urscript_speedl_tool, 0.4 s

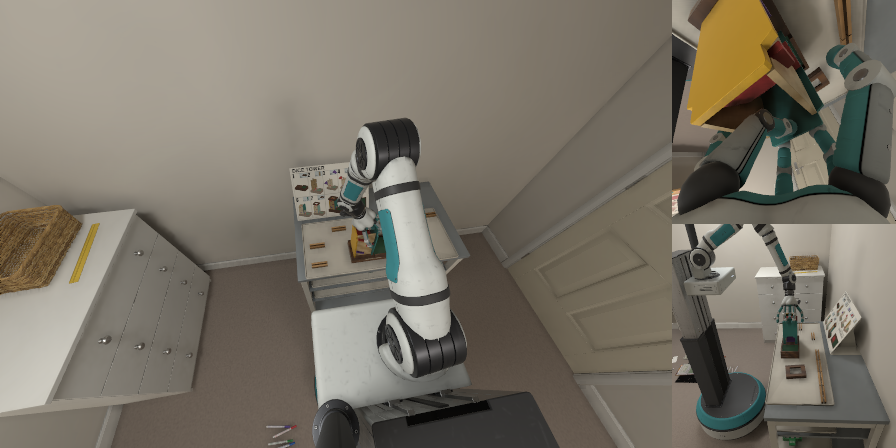R 163 839 562, 46 88 8, 87 -47 13, 31, tips 0 13 133, 76 -25 146, 17 24 150, -17 24 149, -76 -24 147. Base. Camera 1050, 0 82 58, 100 0 0

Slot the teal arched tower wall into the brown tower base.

speedl(in_tool([0.000, -0.007, -0.002, -0.03, 0.01, 0.01]), a=5)
rq_move(228)
set_thumb([0.000, 0.000, 0.000])
set_index([0.000, 0.000, 0.000])
set_middle([0.000, 0.000, 0.000])
set_ring([0.000, 0.000, 0.000])
set_little([0.000, 0.000, 0.000])
set_base([0.000, 0.000, 0.000])
